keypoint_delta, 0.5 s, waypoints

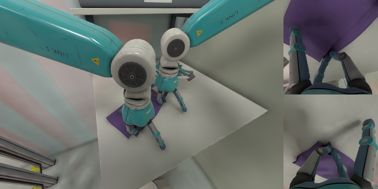R 87 284 278, 1 100 0, -62 1 -79, 0, tips 0 -4 124, 91 0 112, 0 7 123, -91 0 113. L -9 284 156, 0 100 1, 67 -1 75, 0, tips 0 5 123, 90 0 114, 0 -7 123, -89 0 114. Base. Head -6 42. Camera 298, 0 67 74, 100 0 0

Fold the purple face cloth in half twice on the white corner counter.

R493481506500501500500501500t500529476i490500507m500463466r507500505 L491481505503500503498500496t500473478i496500503m500535467r510500506 B500500500
